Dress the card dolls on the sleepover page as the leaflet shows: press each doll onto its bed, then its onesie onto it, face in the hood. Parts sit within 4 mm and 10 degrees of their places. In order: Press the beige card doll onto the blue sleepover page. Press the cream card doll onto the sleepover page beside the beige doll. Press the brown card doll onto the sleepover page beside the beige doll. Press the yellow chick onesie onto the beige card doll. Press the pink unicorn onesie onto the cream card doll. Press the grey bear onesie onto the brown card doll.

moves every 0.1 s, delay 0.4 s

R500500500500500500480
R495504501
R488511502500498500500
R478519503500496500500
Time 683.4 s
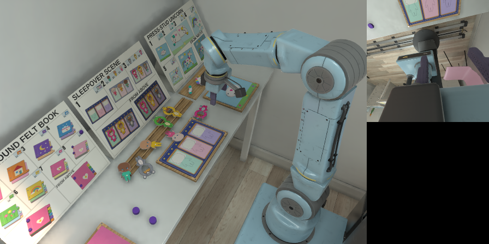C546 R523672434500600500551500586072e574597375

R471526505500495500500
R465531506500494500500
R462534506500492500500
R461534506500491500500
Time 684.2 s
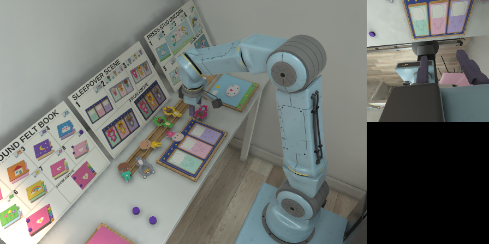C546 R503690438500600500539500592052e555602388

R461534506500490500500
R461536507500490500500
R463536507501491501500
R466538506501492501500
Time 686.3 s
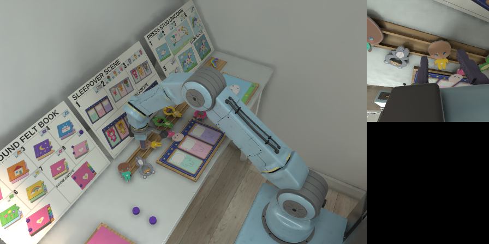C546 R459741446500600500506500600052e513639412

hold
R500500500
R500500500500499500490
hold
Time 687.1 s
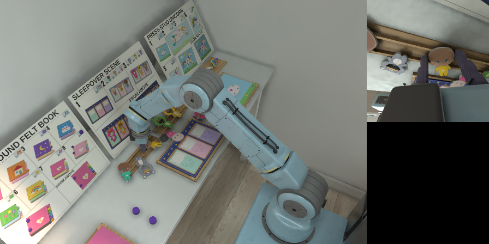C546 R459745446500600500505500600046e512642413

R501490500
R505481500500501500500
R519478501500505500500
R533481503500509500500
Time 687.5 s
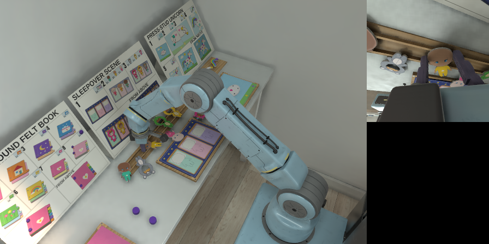C546 R459745446500600500505500600046e512642413

R544488504500515500500
R550496503500520500500
R551501503500522500500
R551503503500522499500
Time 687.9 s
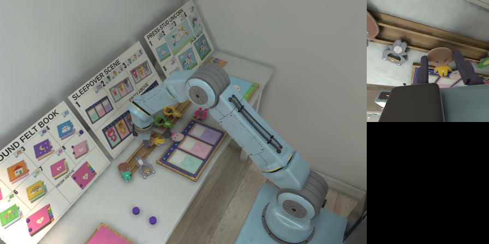C546 R466737446499600500512500599046e518634412

R544508503500518499500
R535513503500514500500
R522514501500508500500
R512511500500503500500
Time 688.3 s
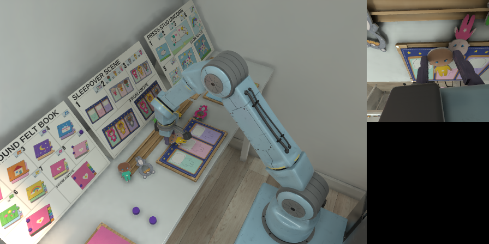C546 R488737447499600500542500591046e528625411

R504507500
hold
R500500500
hold
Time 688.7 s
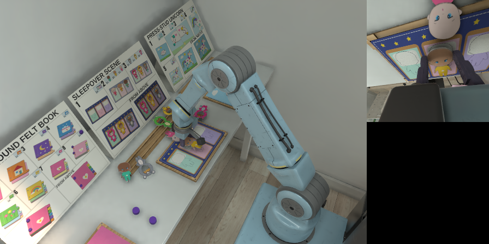C546 R498742448499600500554500584046e530624412

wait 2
R501503501500501500500
R501507501
R501507501
R501505501
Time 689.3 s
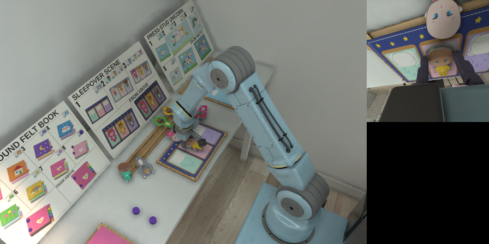C546 R499743448499600500554500584046e530625413

hold
R500501500500500499515
R500500499500500499507
hold
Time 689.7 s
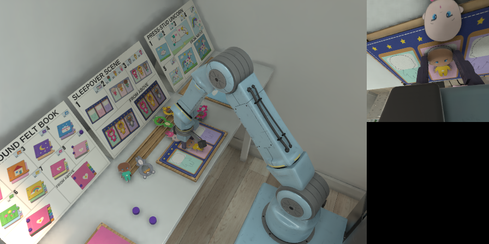C546 R500745448499600500555500584046e530626415

R500500500
hold
hold
hold
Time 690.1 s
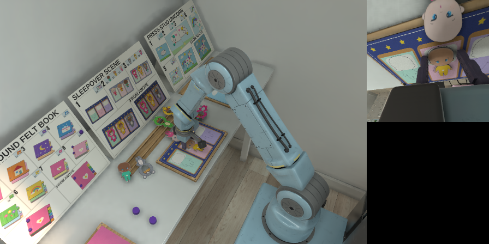C546 R500745448500600500555500584053e529626414

R500496500
R501492500
R509492502
R517495504500500500460
R520499505500500500460
R518502504500500500460
R511503503500500500469
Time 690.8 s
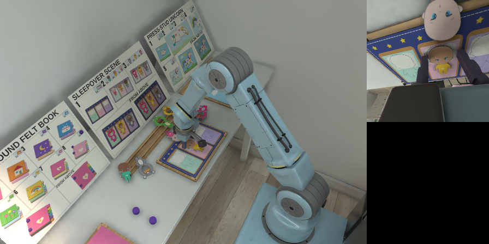C546 R500743448500600500555500584053e531625414

hold
hold
R500500500500500500495
hold
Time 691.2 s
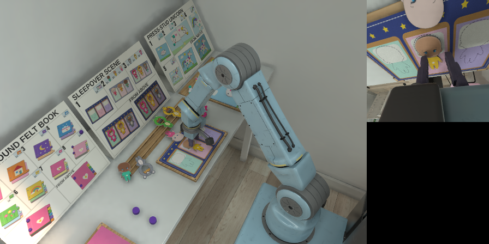C546 R508743450500600500555500583017e535623416

hold
R500502500
R500505500
R500505500
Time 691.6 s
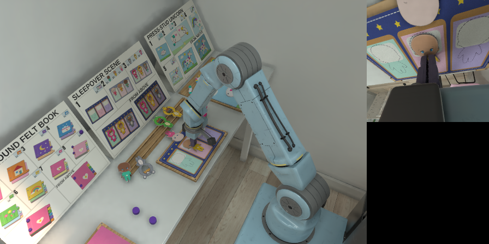C546 R508743450500600500555500584000e535623416

R500504500
R500504500
R500505500
hold
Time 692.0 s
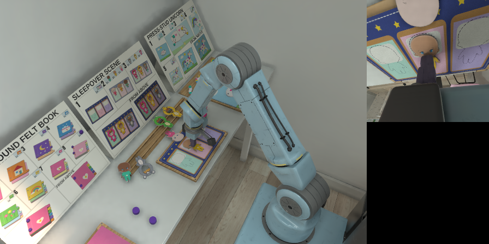C546 R508744450500600500555500584000e534624416

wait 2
R500497500
R498489500
R492479502499501499500
R483474506499502498540
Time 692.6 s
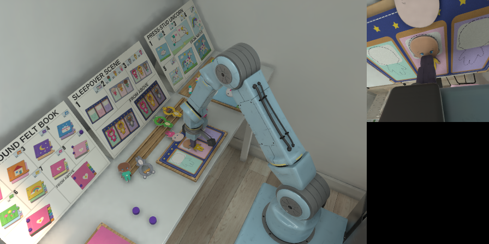C546 R508745450500600500555500584000e534624417

R472482510498503496540
R465493512496504493540
R467504512496505493540
R474508509497504494530
